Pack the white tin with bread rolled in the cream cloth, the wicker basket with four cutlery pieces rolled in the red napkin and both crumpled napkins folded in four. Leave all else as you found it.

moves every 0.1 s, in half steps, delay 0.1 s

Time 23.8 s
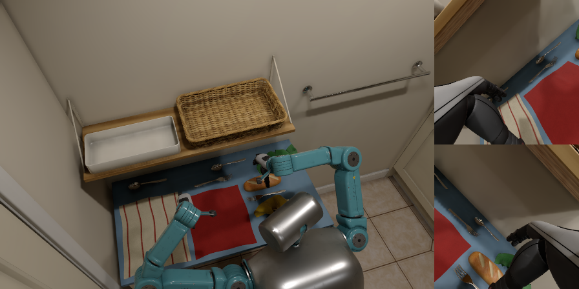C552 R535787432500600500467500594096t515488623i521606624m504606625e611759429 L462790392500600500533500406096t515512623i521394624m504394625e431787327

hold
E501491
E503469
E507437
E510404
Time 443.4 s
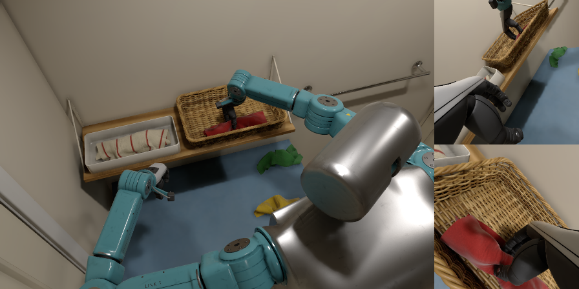C552 R505735455514593467464536586018t515531624i521563625m504563626e569677411 L448727382500600500490500400044t515482624i521424625m504424625e434682287

hold
Ri500500501
Rt500496500i500503500m500504500
Ri500503500
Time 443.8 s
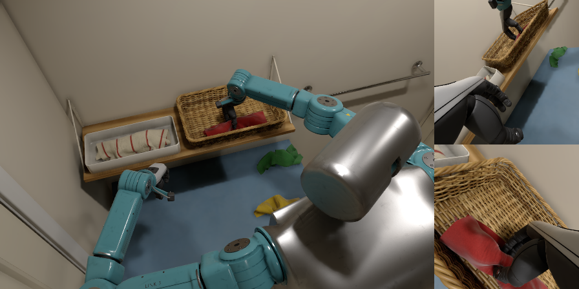C552 R505735456514593467465536586023t515528624i521566626m504566626e569677411 L448727382500600500490500400044t515482624i521424625m504424625e434682287

hold
Rt501500500i499500500m500500499
Rt501497500i500504500m500503500
R499498501
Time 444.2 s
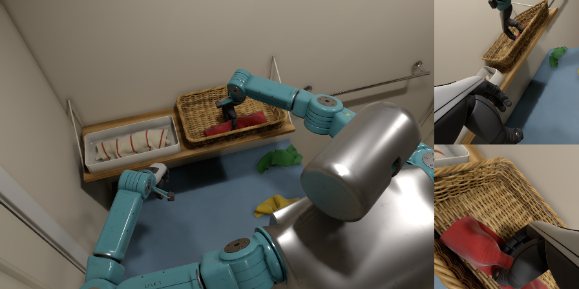C552 R505735456514593467465536586032t515524624i521570625m504570625e569677411 L448727382500600500490500400044t515482624i521424625m504424625e434682287

Rt500497500m500503500
Rt500499500i500499500m500500499
R500500500t500497500i500502500m500503500
Rt500497500i500503500
hold
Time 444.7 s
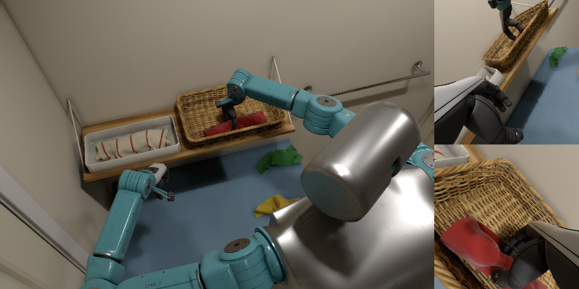C552 R505735456514593467464536586037t515521624i521573625m504573625e568677410 L448727382500600500490500400044t515482624i521424625m504424625e434682287

Rt500499500i500501500m501500500
R499498501t500497500i500502500m500503500
Ri500502500
hold
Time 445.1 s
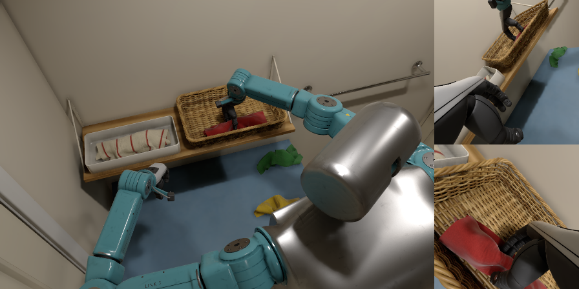C552 R505735456514593467465536586043t515518624i521576625m504576625e568676410 L448727382500600500490500400044t515482624i521424625m504424625e434682287

R500500500t500499500m500499500
Rt500498500i500502500m500502500
Rt500498500
Ri500502500
Ri500501500m500500499
